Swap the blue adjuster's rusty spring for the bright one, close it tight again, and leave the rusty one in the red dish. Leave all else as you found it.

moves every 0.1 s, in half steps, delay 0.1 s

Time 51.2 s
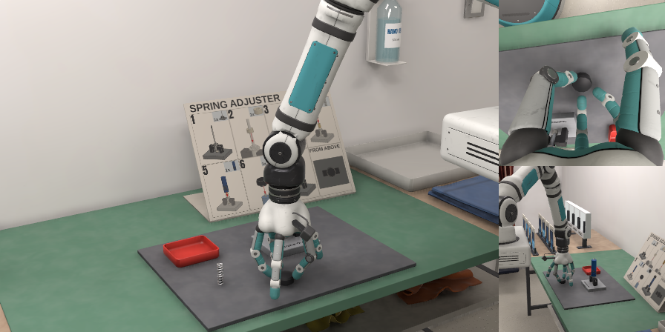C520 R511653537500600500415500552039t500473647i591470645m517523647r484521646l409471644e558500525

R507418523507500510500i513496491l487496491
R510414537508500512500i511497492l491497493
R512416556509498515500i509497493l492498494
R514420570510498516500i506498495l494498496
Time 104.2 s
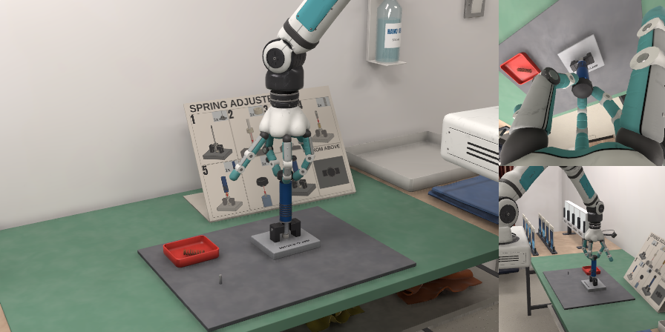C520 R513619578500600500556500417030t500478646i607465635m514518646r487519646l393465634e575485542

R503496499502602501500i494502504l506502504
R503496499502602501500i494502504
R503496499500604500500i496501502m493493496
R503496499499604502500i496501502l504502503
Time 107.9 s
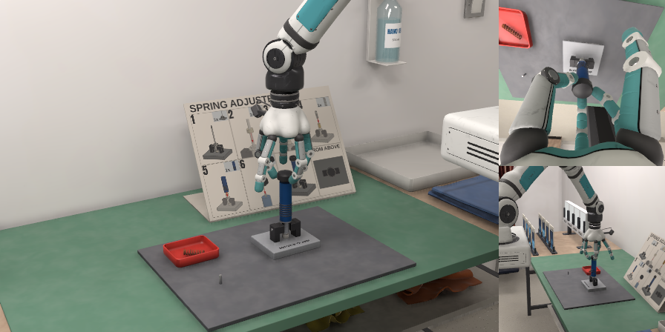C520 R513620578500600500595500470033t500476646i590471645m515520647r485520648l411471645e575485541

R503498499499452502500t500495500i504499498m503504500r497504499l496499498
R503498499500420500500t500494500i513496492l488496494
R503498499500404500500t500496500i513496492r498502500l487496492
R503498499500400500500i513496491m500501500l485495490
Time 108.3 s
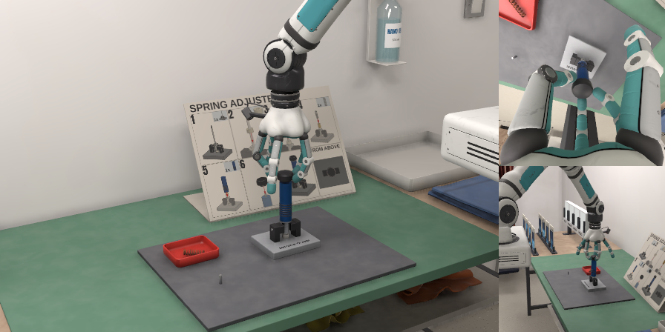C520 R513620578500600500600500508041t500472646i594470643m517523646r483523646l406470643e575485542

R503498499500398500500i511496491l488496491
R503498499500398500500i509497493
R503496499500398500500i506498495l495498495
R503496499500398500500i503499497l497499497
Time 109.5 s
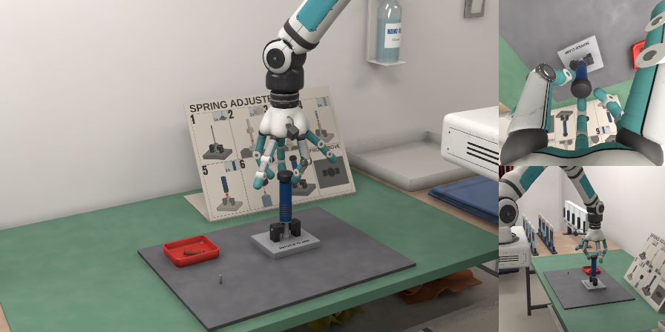C520 R513620579500600500425500566043t500470646i614463629m517524646r482524646l388464629e576485542

R503498499500400500500
R503498499500400500500
R503498499500398500500
R503498499500398500500
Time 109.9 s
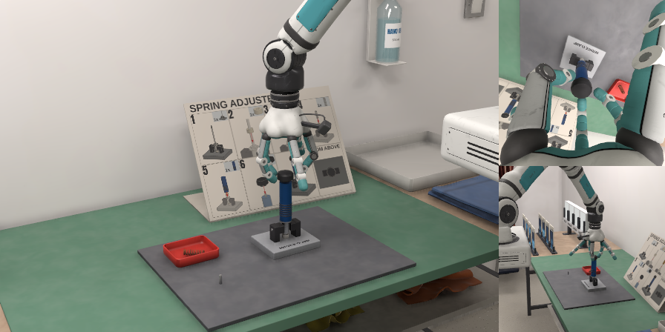C520 R513620578500600500400500495043t500470646i613464629m517524646r482524646l388464629e575485542

R503498499500398500500
R503498499500398500500
R503496499500398500500
R503496499500398500500
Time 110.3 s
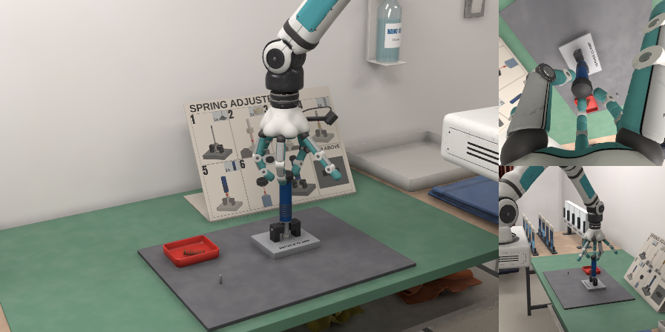C520 R513620579500600500433500426043t500470646i613464629m517524646r482524646l388464629e575485542

R503498499499400502500
R503498499499400502500
R503498499502398501500
R503498499502398501500
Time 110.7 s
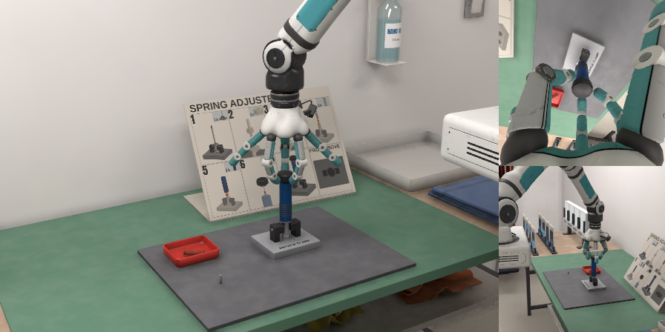C520 R513620578500600499504499400043t500470646i613464629m517524646r482524646l388464629e575485542

R503498499500398500500
R503498499500412500500
R503498499500450500500
hold
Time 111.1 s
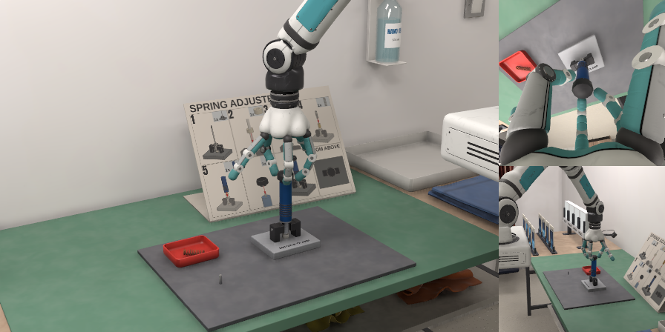C520 R513620579500600500571500429043t500470646i613464629m517524646r482524646l388464629e575485542

hold
R503498499500504500500
Rt500503500m498497500r502497500
R503496499500504500500t500507500m496494500r504494500
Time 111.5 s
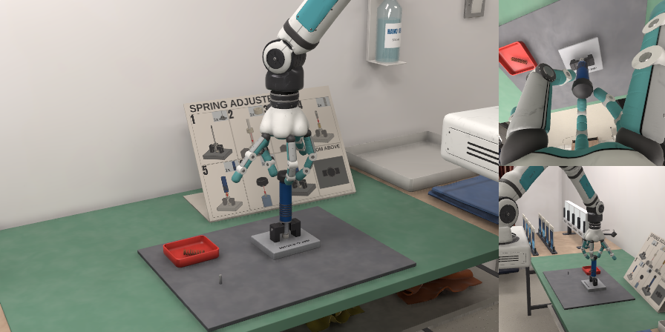C520 R513620578500600500575500434043t500470646i613464629m517524646r482524646l388464629e575485542

R503496499499506502500t500510500m497496500r506492500
R503498499499512502500t500504500m497496500r503496500
R503498499500522500500t500499500m499499500
R503498499500554500500t500503498i499500501m497496498r502497498l501500501
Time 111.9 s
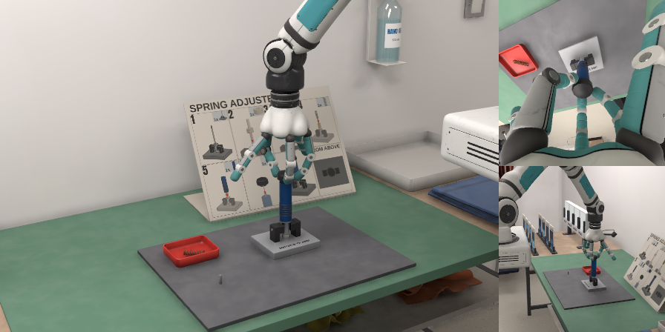C520 R513619578500600500571500429032t500477647i613464629m515521647r486519647l388464629e576485542

R503498499500586500500t500509496i496501503m495493496r504494496l503501503
R503498499500600500500t500511495i493502506m494492496r504493496l506502505
R503498499500602500500t500511495m494492496r504492496l506502505
R503498499500602500500i494502505l506502505
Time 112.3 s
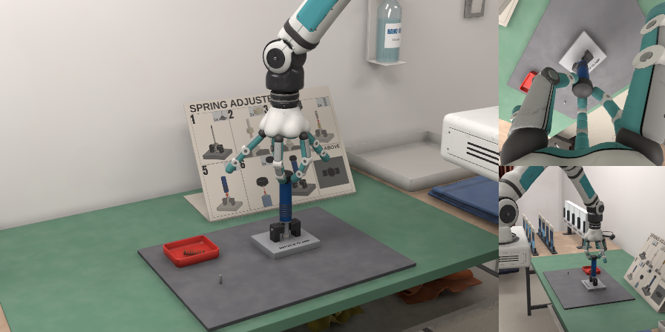C520 R513620578500600500522500402030t500477646i609465632m514519647r488519646l390464632e576485542

R503498499500604500500i494502505l506502505
R503498499500604500500i494502505m495492496r503493496l506502504
R503498499500602500500i494502504l506502504
R503498497500602500500i497501502l506502504
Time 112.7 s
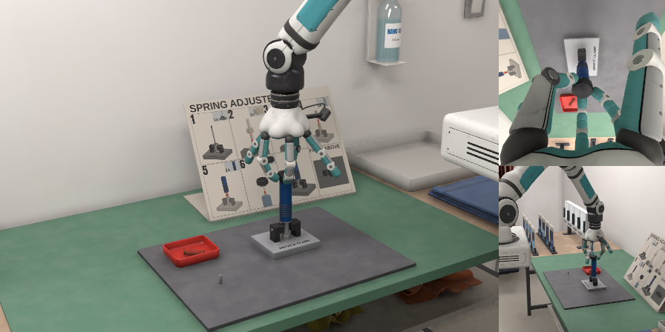C520 R513620579500600500446500416030t500477646i603467638m514519647r487518646l398467638e575485542

R503498497500604500500i498500501m496492496l507502504
R503498499500604500500i497501502l507502504
R501498498500604500500l507502504
R502498496499604502500
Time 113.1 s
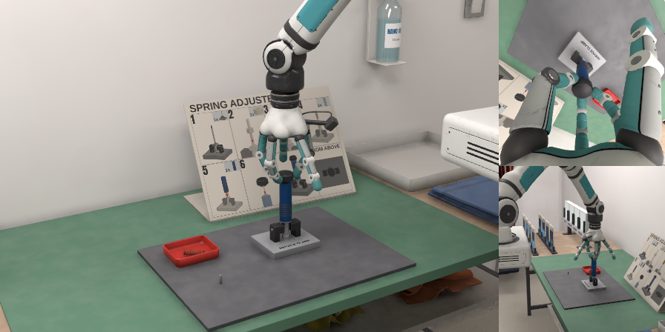C520 R513620579500600500402500479030t500477646i599468641m513519646r487518646l406469642e575485542

R502498496499602502500
R501496498500602500500
R501498498500604500500
R501498498499604502500
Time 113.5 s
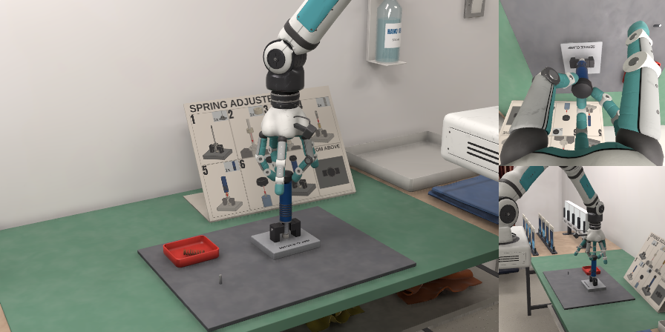C520 R513620579500600500416500555030t500477646i596469642m513519646r486518646l410470645e575485542

R501496498501602503500m498492497r504493497l501501500
R501498498502602501500
R501498498500604500500
R501498498500604500500
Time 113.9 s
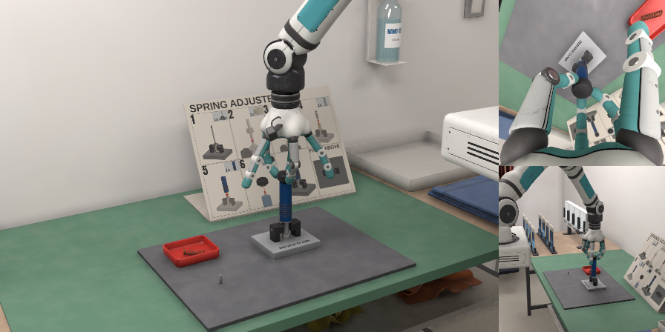C520 R513620579500600500480500598030t500477646i596469642m513520646r486518646l411471645e575485542

R500498500500602500500m498491496
R500498500501602503500
R500498500501604503500
R500498500500604500500
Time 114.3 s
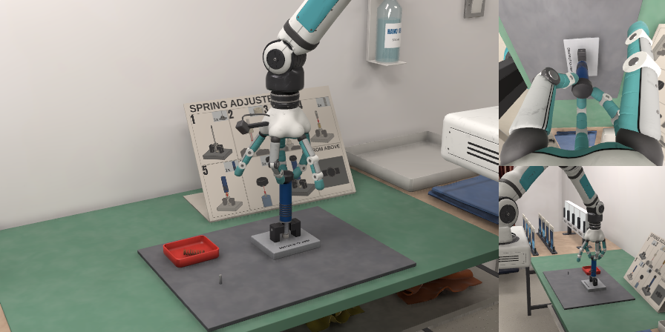C520 R513620578500600500555500583030t500477646i596469642m513520646r486518646l411471645e575485542

R500498500500604500500
R500498500502604501500
R500498500502602501500
R500498500499602502500
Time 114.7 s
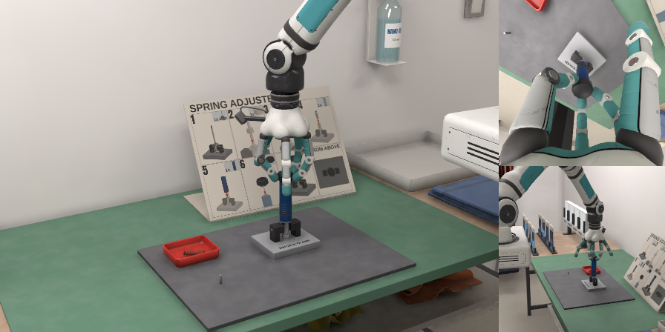C520 R513620578500600500598500519030t500477646i596469642m514520646r487518646l411471645e575485542

R502498501499576502500
R502498501500534500500
hold
hold
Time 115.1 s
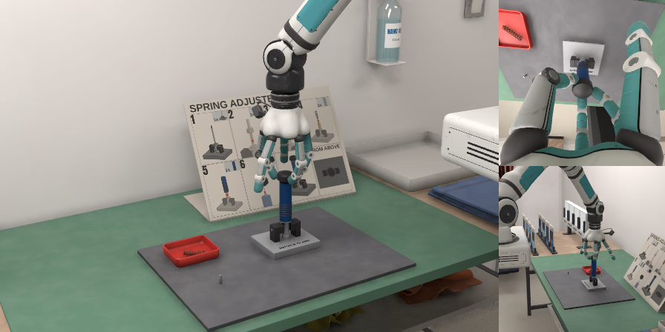C520 R513620578500600500594500466030t500477646i596469642m514520646r487519646l411471645e575485542

R502498501502498501500t500507496m498493497r502494497
R502498501502496501500t500502499m500498499r501498499
R502498501500492500500t500499500m501500500r500501500
R502498501500488500500m501500500
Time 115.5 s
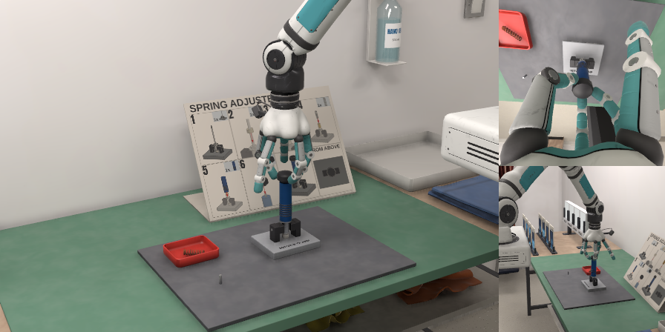C520 R513620578500600500594500467031t500477646i596469642m514520647r487519646l411471645e575485542

R502498501500480500500t500499500m501500500r500501500
R503498499500468500500t500499500m501500500r500501500
R503498499499440502500t500497500m502502500r498503500
R503498499499412502500t500496500m503503500
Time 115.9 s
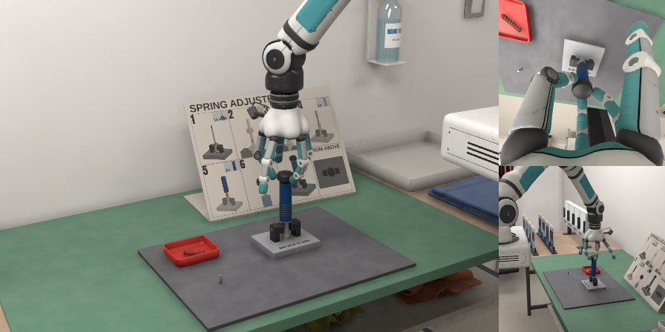C520 R513620579500600500598500482034t500476646i596469642m515521647r486520647l411471645e575485542

R503496499500400500500m502502500
R503496499500398500500
R503498499500400500500t500499500i508497494r499501500l489496494
R503498499500400500500t500499500i509497493l487495492
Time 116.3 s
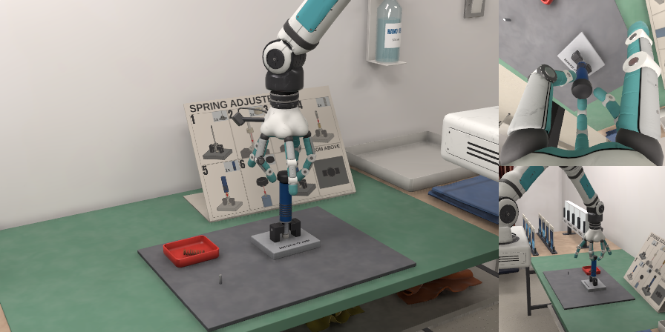C520 R513620579500600500586500552041t500472646i596469642m517524647r484523647l411471645e575485542

R503498499500398500500i510497493l487495492
R503498499500398500500i510497492l488496492
R503498499500398500500i508497493l491497493
R503498499499398502500l492498493
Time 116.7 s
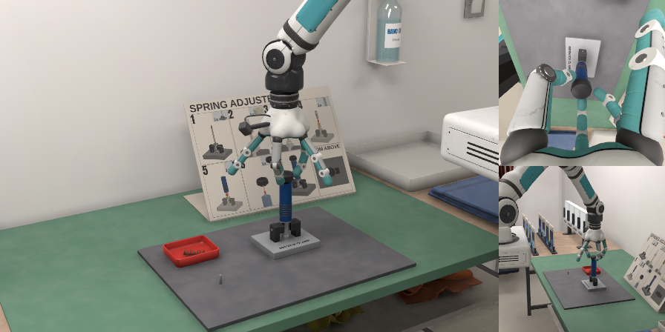C520 R513620579500600500525500597042t500471646i608465634m517524647r483524647l396466636e575485542

R503498499499400502500l495498495
R503498499500400500500i503499497l496499497
R503498499500398500500
R503498499500398500500
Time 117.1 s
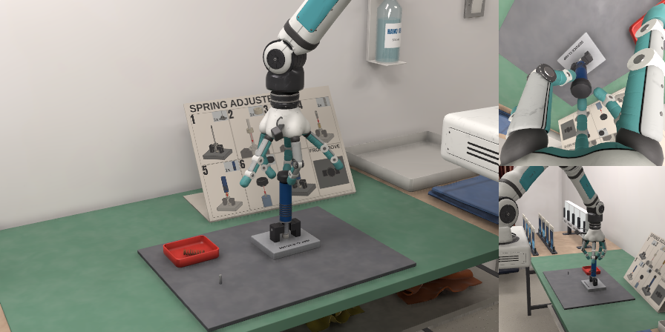C520 R513620579500600500450500587042t500471646i609464633m517524647r483524647l388463629e575485542

R503498499500398500500
R503498499500398500500
R503498499502400501500
R503496499502400501500
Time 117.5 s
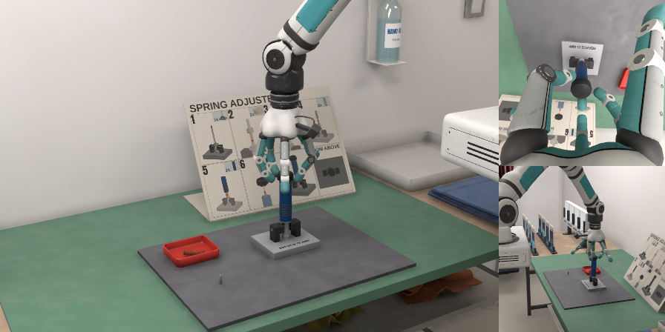C520 R513620579500600500403500526042t500471646i609464633m517524647r483524647l387463629e575485542

R503496497500398500500
R503498499500398500500
R503498499500400500500
R503498499500400500500
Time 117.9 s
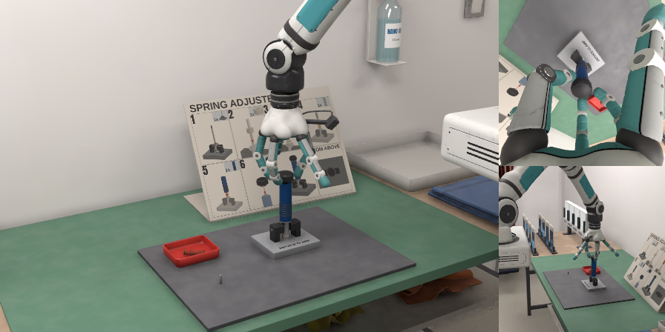C520 R513620578500600500413500451042t500471646i609464633m517524647r483524647l387464629e575485542

R503498499500398500500
R503498499500398500500
R503498499500398500500
R503498499500398500500
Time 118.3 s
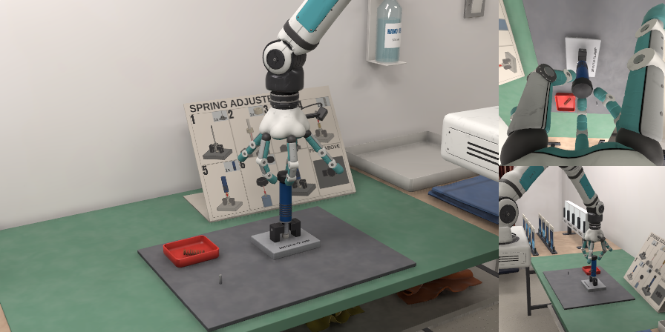C520 R513620578500600500473500404042t500471646i609464633m517524647r483524647l387464629e575485542

R503498499500400500500
R503496499500400500500
R503496499499398502500
R503498499499426502500
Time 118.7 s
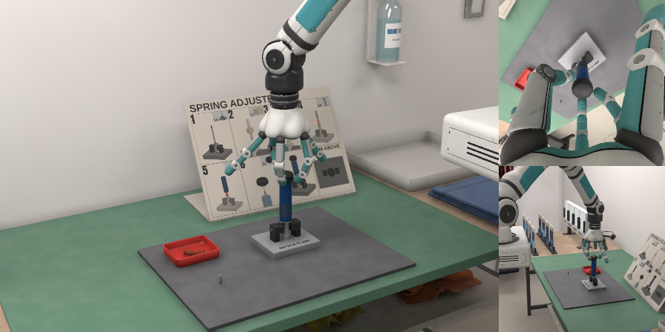C520 R513620578501600500548500412042t500471646i609464633m517524647r483524647l387464629e575485542

R503498499502468501500
R503498499
hold
Ri504499496m499499500r500499500
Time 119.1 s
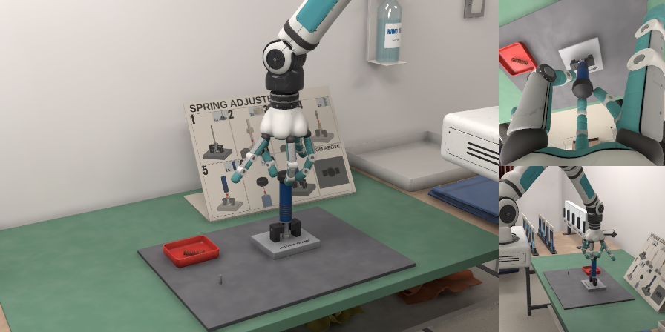C520 R513620578500600500575500433042t500471646i609464633m517524647r483524647l387464629e575485541

Rt500503500m497496500r502496500
R503496499t500507500r503496500
Rt500504500m496495500r503496500
Rt500504500m496495500r503496500
Rt500503500m499499499
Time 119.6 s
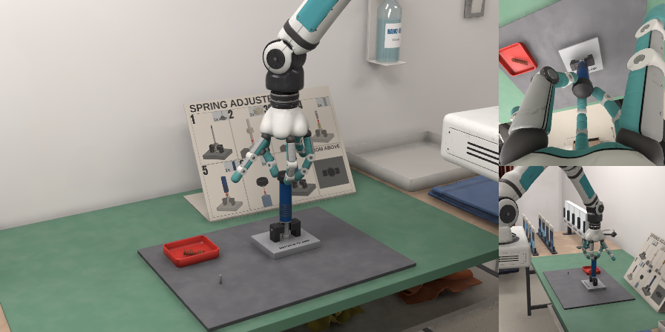C520 R513620578500600500574500433033t500476646i609464633m515520647r486520647l387464629e575485541

Rt500503498i503499497m498497497r502497498
Rt500506497i499500500m496494496r503495497l504501503
Rt500507496i496501503m495493496r504495496l507502506
Ri495502504
R502496501500502500500i496501503m495494497l506502505
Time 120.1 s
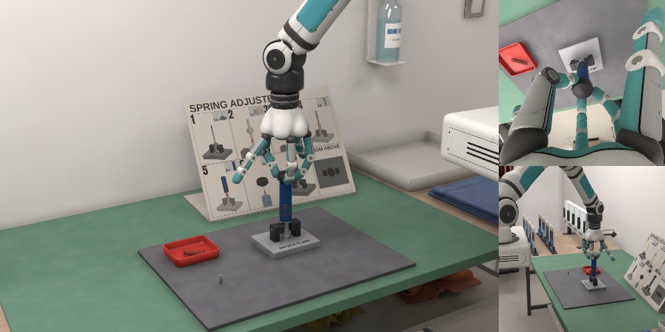C520 R513620578500600500574500433030t500477646i605466636m514519646r487518646l391465632e575485541

R502496501500504500500i498501501l506502505
R503496499500506500500l506502505
R503496499499510502500t500506498i501500499l506502504
R503496499499514502500l503501502
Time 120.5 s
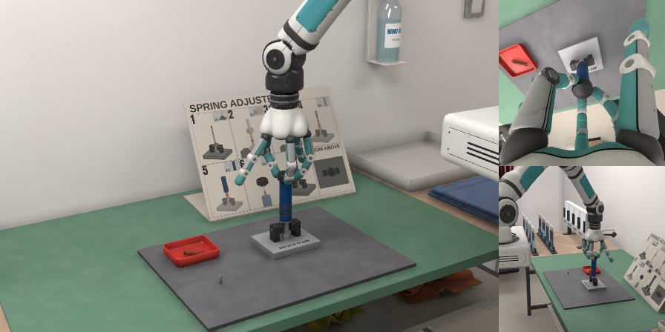C520 R513620578500600500572500431030t500478646i597468642m514519647r487519646l397467638e575485542

R503496499500540500500
R503496499500574500500t500506497l503501502
R503496499500596500500
R503496499500602500500t500508496i504499497m493494496r504494497
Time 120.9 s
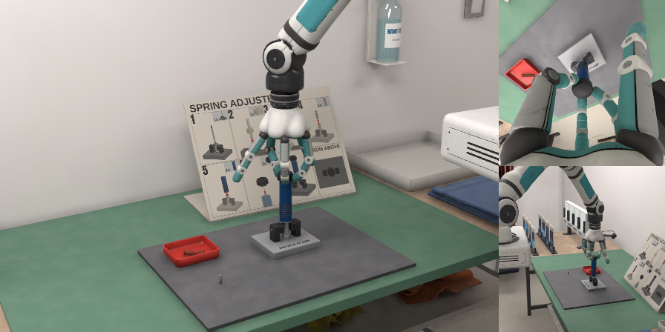C520 R513620579500600500547500412030t500478646i596469643m515519647r487519646l401468641e575485542

R503496499500602500500t500509495m492492495r505493496
R503496499500604500500
R503496499500604500500
R501496498500602500500m493493496
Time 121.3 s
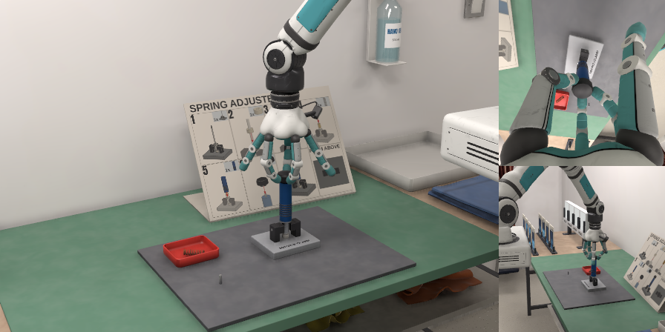C520 R513620579500600500470500405029t500478646i595469643m514519646r487519646l404469642e575485542

R501496498500602500500
R501496498500604500500
R501496498500604500500
R501496498500602500500
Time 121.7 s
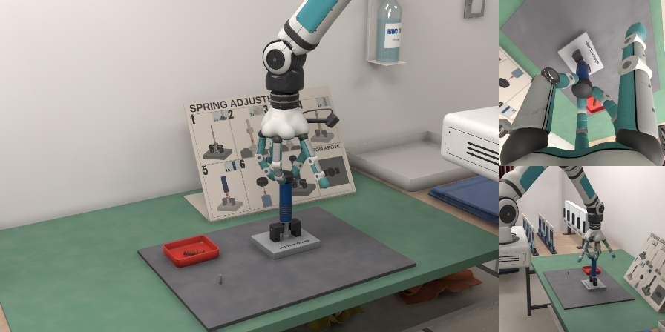C520 R513620579500600500411500454029t500477646i595470643m514518646r487518646l404469642e575485542

R501496498502602501500
R501496498502602501500
R501496498499602502500
R501496498499604502500
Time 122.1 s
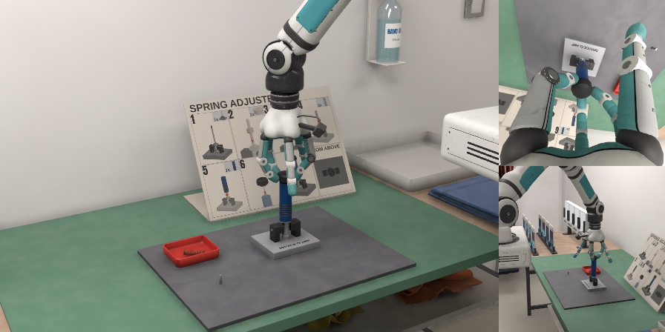C520 R513620579500600500405500530029t500477646i595470643m513518646r486518646l404469642e575485542

R501496498500604500500
R501496498500602500500t500510495r507495496
R501496498500602500500
R501496498502604501500
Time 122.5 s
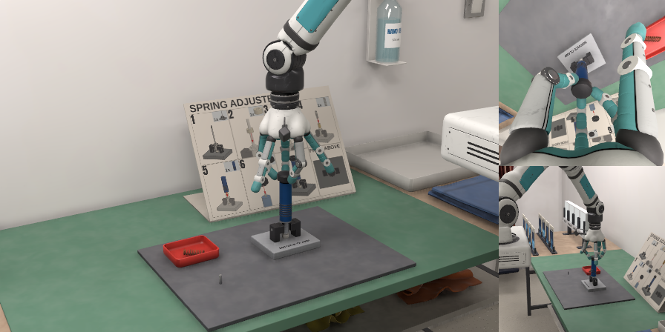C520 R513620579500600500454500589029t500478646i595470643m513518646r486518646l404469642e575485542

R501496498502604501500
R501496498499602502500
R500496500499602502500
R500496500500604500500
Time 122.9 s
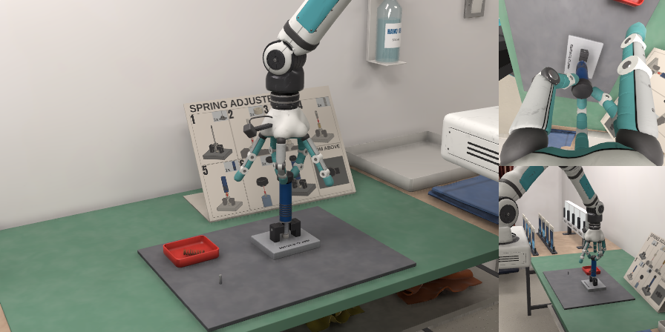C520 R513620578500600500531500595029t500478645i595470643m513519646r486519646l404469642e575485542

R500496500500604500500
R500496500500602500500
R502496501502602501500
R502496501501602503500
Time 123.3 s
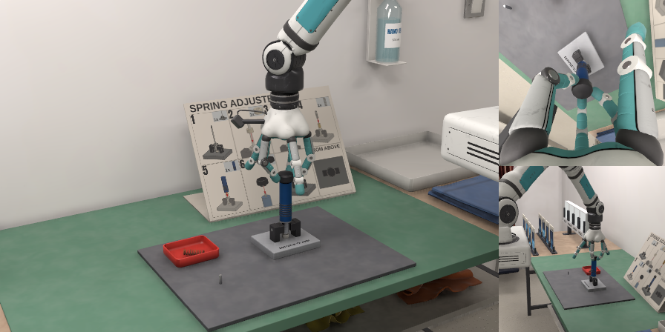C520 R513620578501600500589500545029t500478645i595470643m513519647r487519646l404469642e575485542

R501496498499602502500
R503496499500590500500
R503496499500552500500
hold
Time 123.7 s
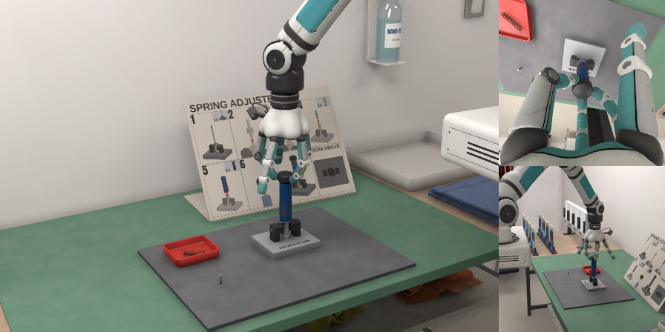C520 R513620578500600500596500473029t500478645i595470643m514519647r487519646l404469642e575485542

Rt500507497m494495496r505494497
Rt500506498m494496497r504495498
hold
Rt500505498i504498497m495496498r504496498
Rt500502499i502499499m498498499r502498499
R503498499500496500500t500500499i501500500m500499500r500500499
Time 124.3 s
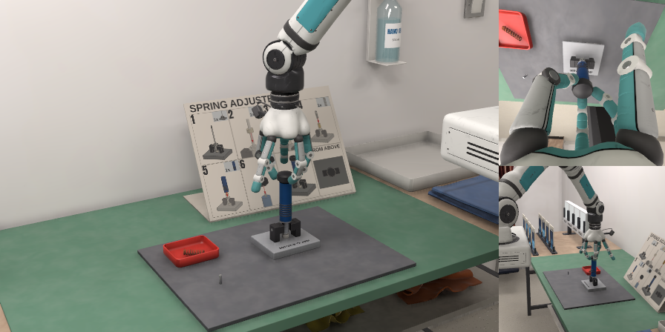C520 R513620578500600500594500466030t500478646i595469643m514519647r487519646l404469642e575485542

R503498499500494500500t500499500m500500499
R503498499500492500500m500501500r500501500
R503498499502484501500t500499500m501501500r500501500
R503498499502474501500t500498500i504498497m502502500r499502500l497499498
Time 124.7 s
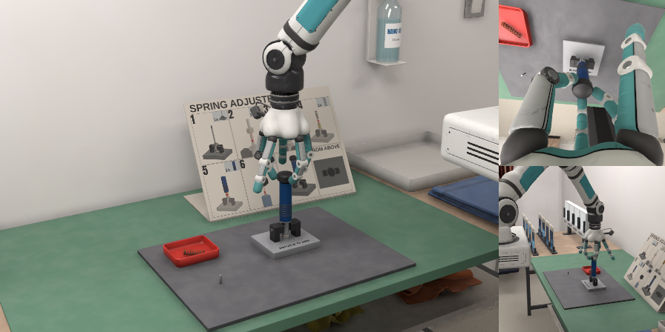C520 R513620578500600500596500472033t500476646i594470644m515520647r486520646l404469642e575485542

R503496499500448500500t500496500m503503500r498504500
R502498501500418500500r498504500
R503498499500402500500i507498496m501502500r499502500l496499497
R503498499500398500500t500498500i511496492r499500500l492497494
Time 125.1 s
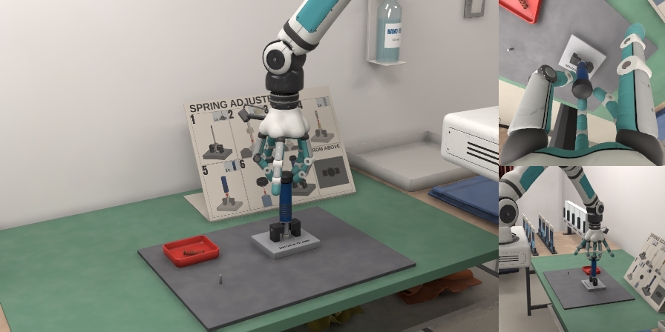C520 R513620579500600500598500520040t500473646i594469644m517523647r484524646l401468641e575485542

R503498499500396500500i515495489r499500500l491497493
R503498499500396500500l490497492
R503498499500398500500i507498494l493498494
R503498499500398500500i504499497l495498495
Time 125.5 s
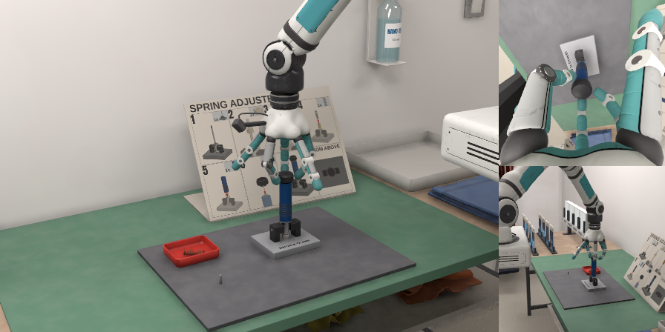C520 R513620578500600500555500584042t500471646i607465635m517524647r483524646l391465633e575485542

R503498499500396500500i504499497
R503496499500396500500i507498493
R503496499500398500500i504499496
R503498499500398500500i503499497
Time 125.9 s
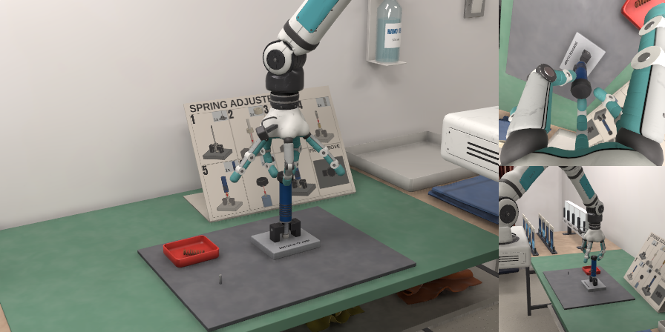C520 R513620578500600500479500598042t500471646i610464631m517524647r483524646l388463629e575485542

R503498499500398500500
R503498499500396500500
R503498499500396500500
R503498499500398500500
